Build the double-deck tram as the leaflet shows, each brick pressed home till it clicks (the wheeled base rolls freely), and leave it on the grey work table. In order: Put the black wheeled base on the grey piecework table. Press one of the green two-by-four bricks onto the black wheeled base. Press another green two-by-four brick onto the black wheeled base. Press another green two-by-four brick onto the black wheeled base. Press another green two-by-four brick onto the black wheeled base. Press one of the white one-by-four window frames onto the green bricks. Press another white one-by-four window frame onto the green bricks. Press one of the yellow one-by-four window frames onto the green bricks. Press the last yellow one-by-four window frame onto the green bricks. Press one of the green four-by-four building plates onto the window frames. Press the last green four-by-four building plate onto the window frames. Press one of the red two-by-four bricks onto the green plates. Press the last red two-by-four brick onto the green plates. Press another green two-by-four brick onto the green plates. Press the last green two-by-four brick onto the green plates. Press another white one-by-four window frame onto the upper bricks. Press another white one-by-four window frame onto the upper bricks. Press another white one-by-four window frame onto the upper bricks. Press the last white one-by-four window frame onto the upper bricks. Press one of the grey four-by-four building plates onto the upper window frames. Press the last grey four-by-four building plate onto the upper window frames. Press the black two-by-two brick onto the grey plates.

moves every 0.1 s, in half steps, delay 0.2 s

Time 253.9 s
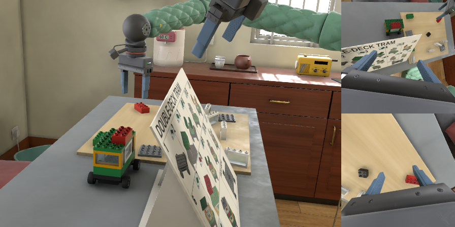C518 R476591572500600500423500564077e561519666 L522530438468587538554484583110e642528358

R516526588498536499500
R513528557
R506522528503504500500
R502512510
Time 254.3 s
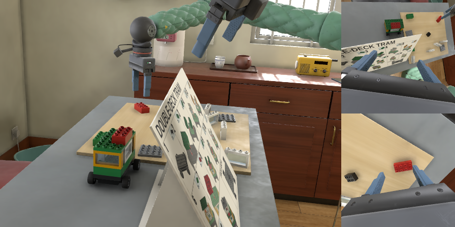C518 R480595592500600499451501587077e570520680 L522530438468587538554484583110e642528358

R501504498500500500500
R503500500
hold
hold
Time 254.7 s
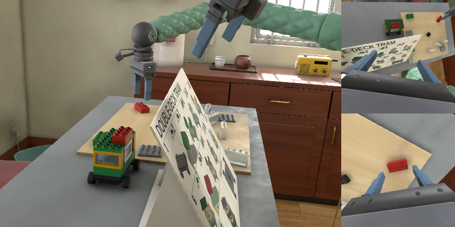C518 R481599596500600500452500588077e572521683 L522530438468587538554484583110e642528358

hold
hold
R501498498
hold
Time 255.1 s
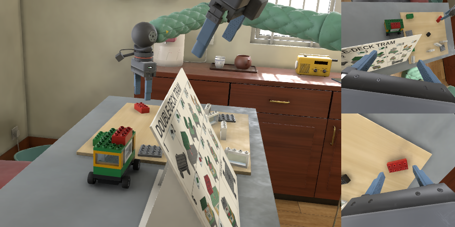C518 R481599596500600500452500588077e572522683 L522530438468587538554484583110e642528358

R501496498
hold
hold
hold
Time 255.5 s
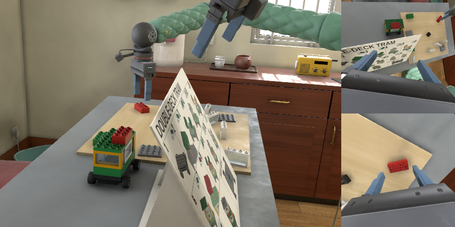C518 R481599595500600500452500588077e572522682 L522530438468587538554484583110e642528358

R503512503
R503526503
R503540503
R502544501
R502538501
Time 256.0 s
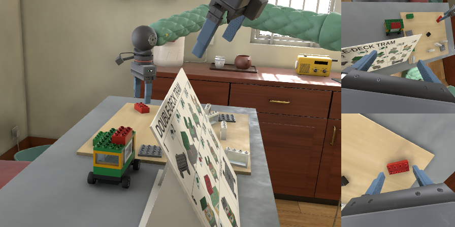C518 R481603595500600500452500588077e571523682 L522530438468587538554484583110e642528358

R502520501
R502506501
hold
hold
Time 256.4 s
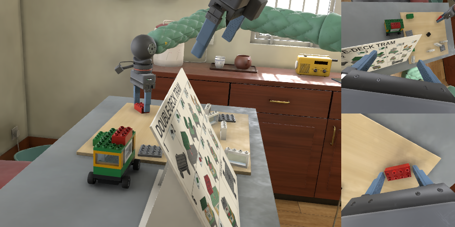C518 R481610595500600500452500588077e570526682 L522530438468587538554484583110e642528358

R502498501500500500474
hold
hold
hold
hold
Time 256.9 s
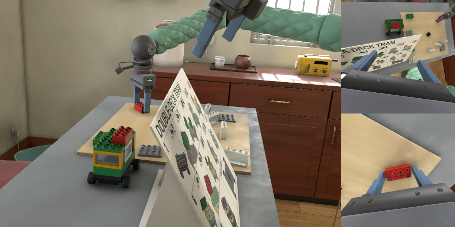C518 R481610595500600500452500588063e570526682 L522530438468587538554484583110e642528358

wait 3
R503484500
R503466497
R501446486500494500500e488482480
R500434472500486500500e481476469
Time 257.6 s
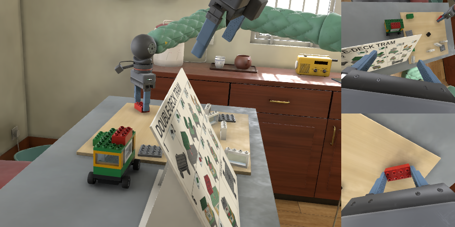C518 R481608595500600500452500588063e570526682 L522530438468587538554484583110e642528358

R498430452500474500500e475478458
R498436439500464500500e468480448
R495446421500454500500
R494460412500448500500
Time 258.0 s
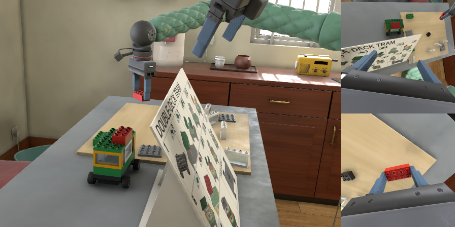C518 R480596588500600500441500581063e569521679 L522530438468587538554484583110e642528358

R495472405500444500500
R495478402499440502500
R496484404499440502500
R496482401499440502500e457504408
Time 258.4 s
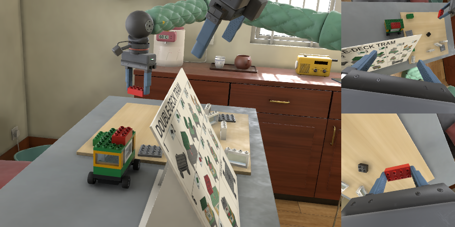C518 R478588569500600500415500553063e562518667 L522530438468587538554484583110e642528358

R494484400500440500500e459502402
R495484402500442500500e463504403
R495486402500442500500
R495484402499440502500
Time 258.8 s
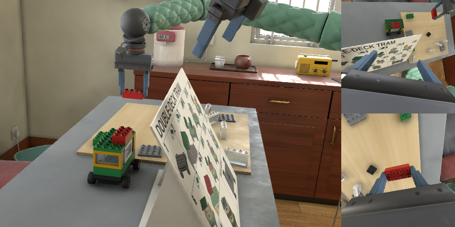C518 R476585548500600500401500512063e554517651 L522530438468587538554484583110e642528358

R493484404499440502500
R495484402499438502500
R496484401500440500500
R495486402500440500500
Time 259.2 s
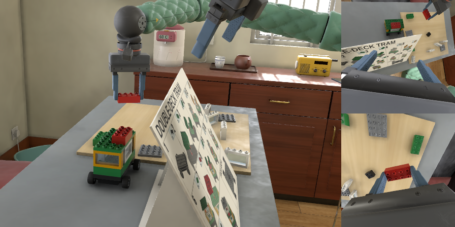C518 R474583527500600500405500469063e549517634 L522530438468587538554484583110e642528358

R495484402500440500500
R495484402499442502500e490512383
R495484402499442502500e495512380
R495484402499440502500e499516375
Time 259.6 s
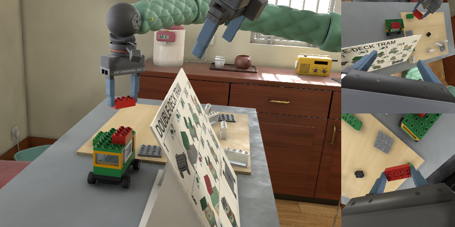C518 R473580506501600500427501432063e545519614 L522530438468587538554484583110e642528358

R496486401500442500500e506522370
R494486400500446500500e512522362
R497492407499456502500
R497500425499468502500
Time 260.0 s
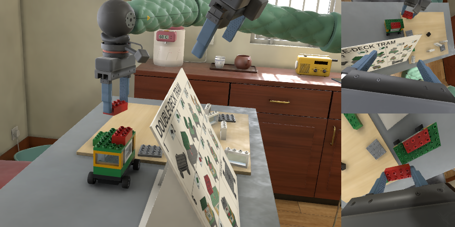C518 R471578485501600500462501408063e545519592 L522530438468587538554484583110e642528358

R497504443499478502500
R499506460499486502500
R499508479
R502510491
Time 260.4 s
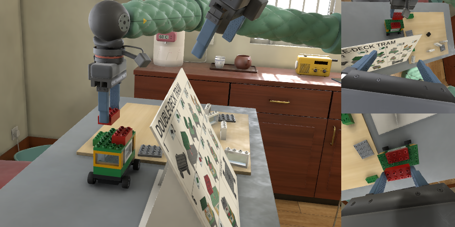C518 R469578469500600500482500402063e547521573 L522530438468587538554484583110e642528358

hold
hold
hold
hold
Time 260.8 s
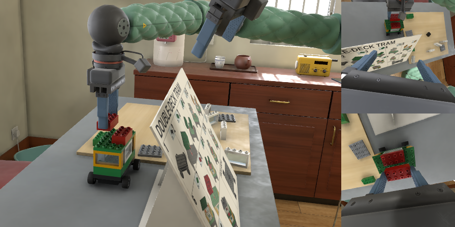C518 R469580467500600500484500401063e548523569 L522530438468587538554484583110e641528358

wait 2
R502496510501500498500
R501498514500500497500
R503504513
R502512507
R503518503
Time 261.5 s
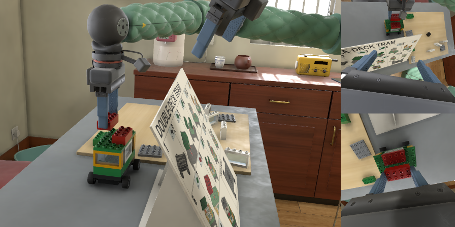C518 R469580468501600500484500401063e547523570 L522530438468587538554484583110e642528358

R504518501
R506516502
R505512504
R505508504
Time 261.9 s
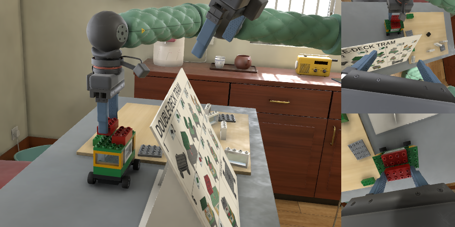C518 R469584469501600500484500401063e547525570 L522530438468587538554484583110e642528358

R505504504
R503504503
R503502503
R503502503
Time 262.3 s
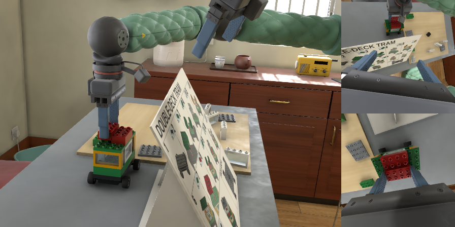C518 R470587469501600500484500401063e547526571 L522530438468587538554484583110e642528358

R503504503
R503512503
R503520503
R503526503
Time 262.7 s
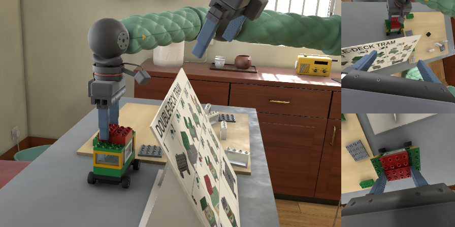C518 R470587469501600500484500401063e547527571 L522530438468587538554484583110e642528358

R502530501
hold
R503522503
R503510503
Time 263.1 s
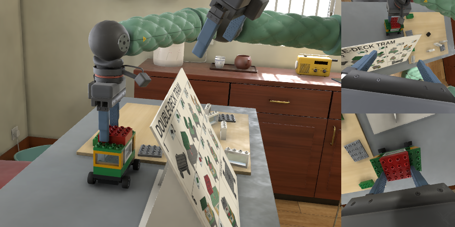C518 R470589469501600500484500401063e547528570 L522530438468587538554484583110e641528358

R503500503
R503496503
hold
hold
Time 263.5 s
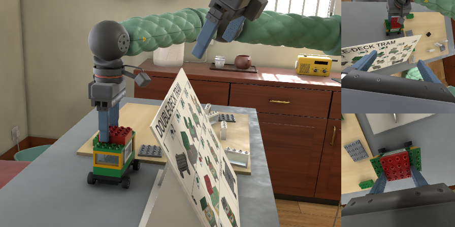C518 R470589468501600500484500401063e547528570 L522530438468587538554484583110e641528358

hold
hold
R503496503501500498511
hold
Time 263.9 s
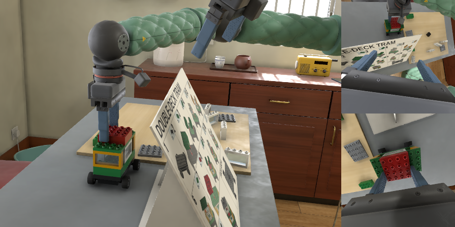C518 R470589468501600500484500401063e547527571 L522530438468587538554484583110e641528358

hold
hold
hold
hold
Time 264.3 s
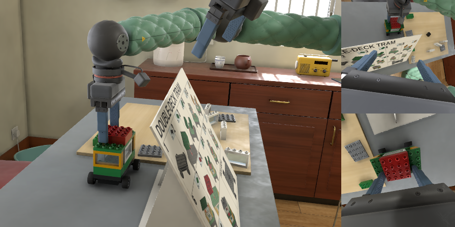C518 R470588468502600500484501401074e547527570 L522530438468587538554484583110e642528358

R502472507499500502504
R499450514
R492442538
R485460565
R473488596500498500500
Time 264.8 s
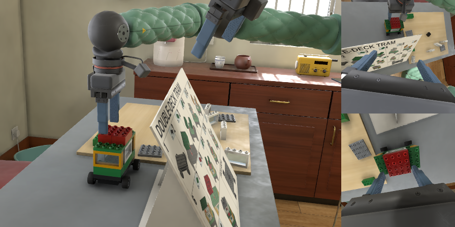C518 R469582470501600500484500401078e547525572 L522530438468587538554484583110e642528358

R468516618500496500500
R467536625500494500500
R466538627
R469542617500496500500e495528560
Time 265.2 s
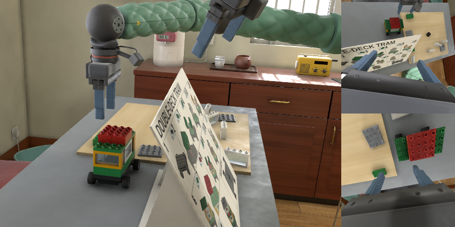C518 R464582490501600500486500401078e544523587 L522530438468587538554484583110e641528358

R472546604
R484550564499498502500
R495550532
R500538510
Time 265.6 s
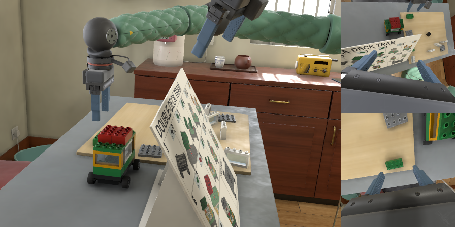C518 R457592513500600500488500401078e543527606 L522530438468587538554484583110e642528358

R502518504
hold
R503498503
hold
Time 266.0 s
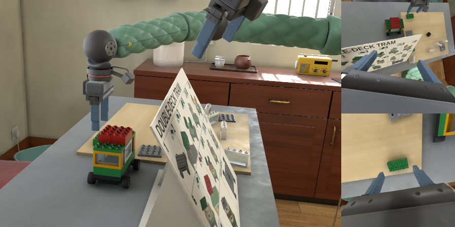C518 R457599515500600500489500401078e543531609 L522530438468587538554484583110e642528358

hold
R503512503
R503526503
R503542503
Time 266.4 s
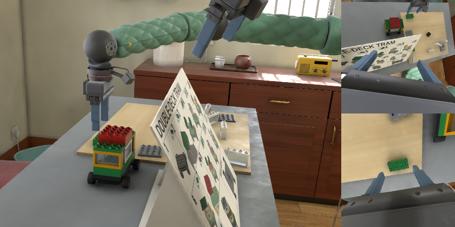C518 R457599515500600500488499401078e543531609 L522530438468587538554484583110e642528358

R502542501
R502534501
R502518501
R503506503
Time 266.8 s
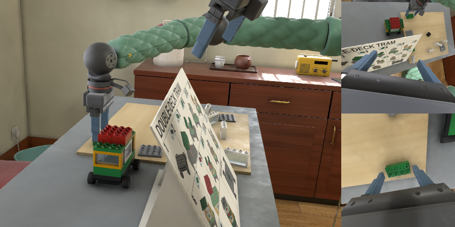C518 R457608515500600500488500401078e543535609 L522530438468587538554484583110e642528358

hold
hold
R502496501500500500473
R502498501
hold
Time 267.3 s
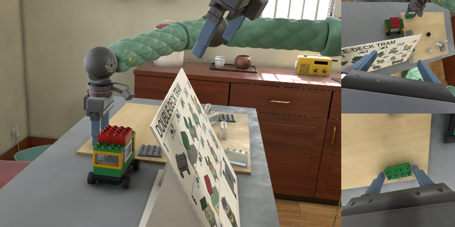C518 R457610515500600500488500401078e543537609 L522530438468587538554484583110e642528358

hold
hold
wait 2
R502484501
R502468501
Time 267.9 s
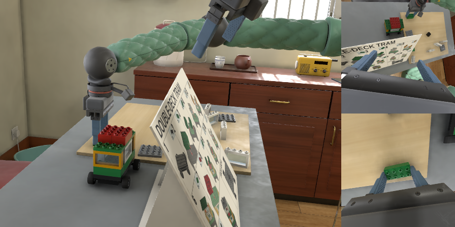C518 R457610515500600500488500401063e543537608 L522530438468587538554484583110e642528358

R501446498500506500500
R502432491500514500500
R502422481500524500500
R502420473500532500500
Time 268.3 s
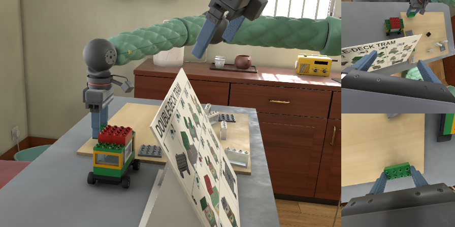C518 R457603514500600500485500401063e543534608 L522530438468587538554484583110e642528358

R499430460500544500500
R498438449500554500500
R501456439500556500500
R502466432500558500500
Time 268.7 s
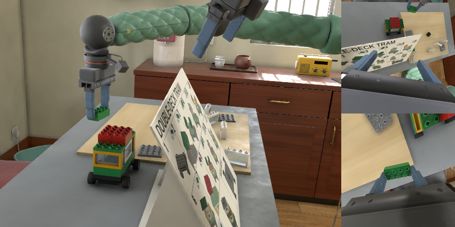C518 R456588507500600500460500408063e543527602 L522530438468587538554484583110e642528358

R506474427502558501500
R510478425502560501500
R515482425499560502500
R520484428499558502500
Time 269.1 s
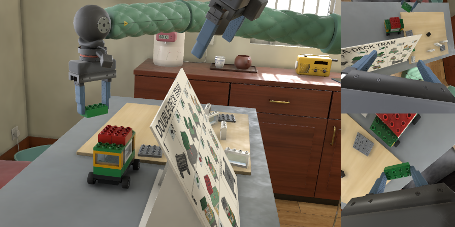C518 R456582492501600501426501433063e544524587 L522530438468587538554484583110e642528358

R527484429499558502500
R536484428500560500500
R540486429500560500500
R543486432500556500500e527506411
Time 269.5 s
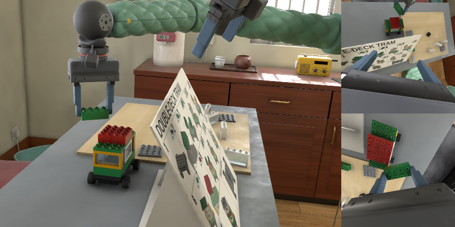C518 R460579477500600500405500469063e547523572 L522530438468587538554484583110e642528358

R540492442499546502500e522506423
R539498449499536502500
R532504461500526500500
R524506471500518500500
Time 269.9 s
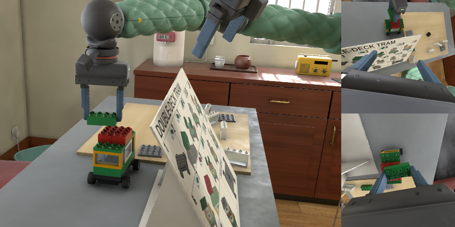C518 R468577462500600500400500506063e550520562 L522530438468587538554484583110e642528358

R514508486
R509510495
hold
hold
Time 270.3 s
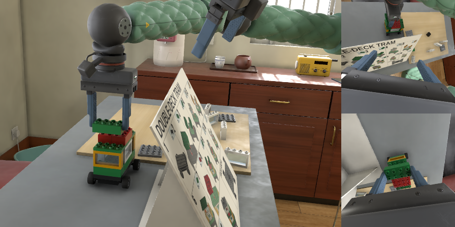C518 R471580457500600500401500516063e551521557 L522530438468587538554484583110e641528358

hold
hold
R503496503500502500500
hold
hold
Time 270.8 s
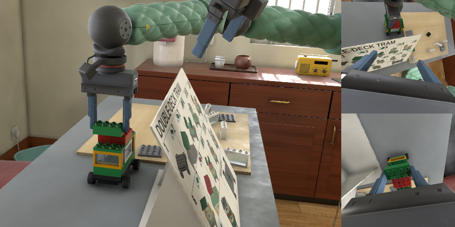C518 R472580456500600500401500516063e551521557 L522530438468587538554484583110e641528358

hold
R502504504
R502512504
R503520505
R505520504
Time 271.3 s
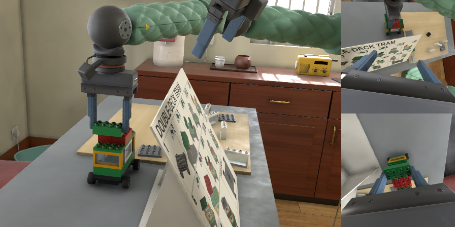C518 R471581456500600500401500517063e551522557 L522530438468587538554484583110e641528358

R503518505
R503512505
R503508505
R505504504
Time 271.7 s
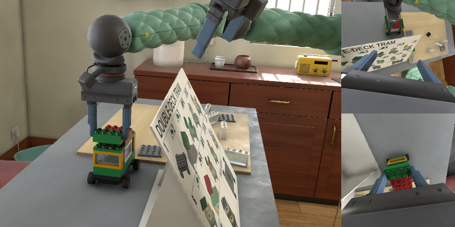C518 R471585457500600500401500517063e551524557 L522530438468587538554484583110e641528358

R505502504
R502502504
R502502504
R503504503
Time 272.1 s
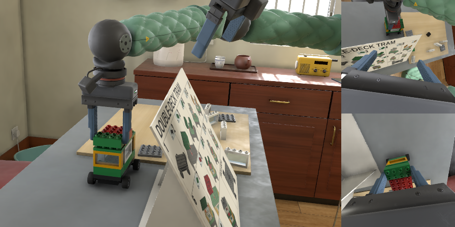C518 R472587457500600500401500517063e550525558 L522530438468587538554484583110e641528358

R503510503
R503520503
R505524504
R505528504
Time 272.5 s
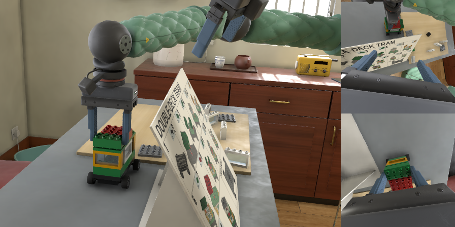C518 R471588457500600500401500517063e550525558 L522530438468587538554484583110e641528358

R503524503
R503522503
R503512503
R505500504
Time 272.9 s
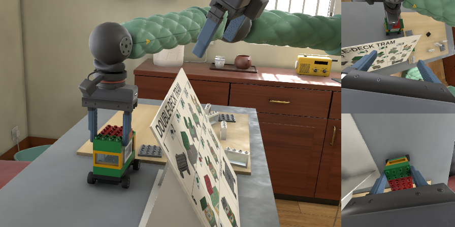C518 R471588457499600500401500517063e551526557 L522530438468587538554484583110e641528358

R503498505
hold
hold
hold
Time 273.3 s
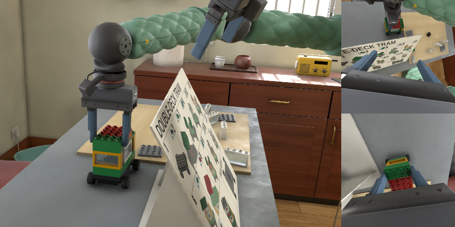C518 R471588457500600500401500517063e551526558 L522530438468587538554484583110e641528358

hold
R503498503500500500511
hold
hold
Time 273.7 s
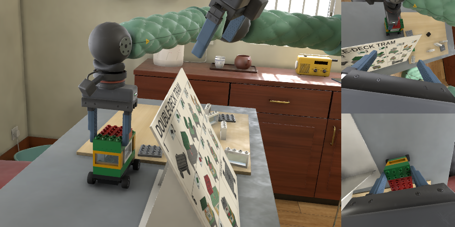C518 R471588457500600500401500517063e550526558 L522530438468587538554484583110e641528358

hold
R505496504
hold
hold
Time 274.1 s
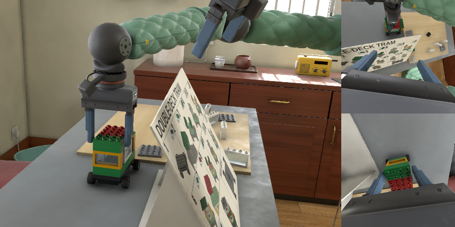C518 R471589457500600500401500517074e550526558 L522530438468587538554484583110e641528358

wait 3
R503496505
hold
R503496505
hold
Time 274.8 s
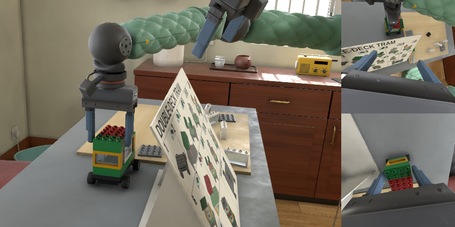C518 R472589457500600500401500517074e550526558 L522530438468587538554484583110e641528358

hold
R502470504500500500504
R503438505
R505400509500494500500
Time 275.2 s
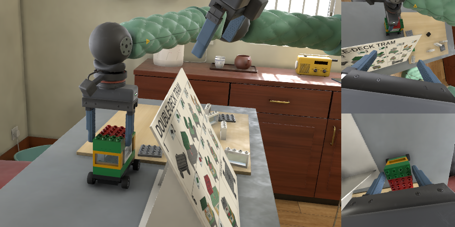C518 R472588457500600500401500517074e550526559 L522530438468587538554484583110e641528358

R507384516500484500500
R505390525500464500500
R505418532500446500500
R507442539500438500500
